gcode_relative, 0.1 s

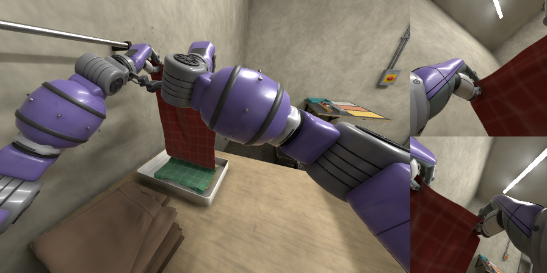R 671 71 442, 90 -10 -41, 41 -4 91, 0, tips 14 48 121, 25 50 125, 4 55 126, -12 47 122. L 730 245 449, 91 -10 -41, -41 5 -91, 0, tips 14 -49 120, 22 -55 125, 4 -54 126, -13 -48 122. Base. Head 7 26. Camera 203 11 444, 89 11 -44, 12 -99 0

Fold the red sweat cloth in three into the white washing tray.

T1 G91 G1 X-6.4 Y1.4 Z-5.0 A0.0 B0.6 C0.2 S0.0
T2 G91 G1 X-5.2 Y1.4 Z-3.6
